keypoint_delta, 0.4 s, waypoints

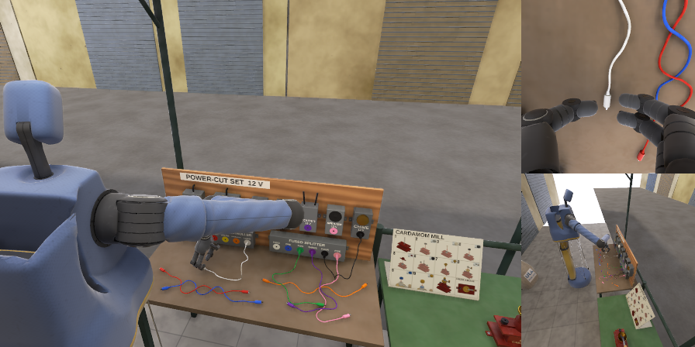R -305 1147 1239, -11 99 6, -47 0 -88, 30, tips 0 -27 158, 15 25 160, -15 25 161. Base. Camera 1197, -1 46 89, 100 1 0

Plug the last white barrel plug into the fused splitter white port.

R503521499501500506496501498t500500500i500500500m500500500 B500500500
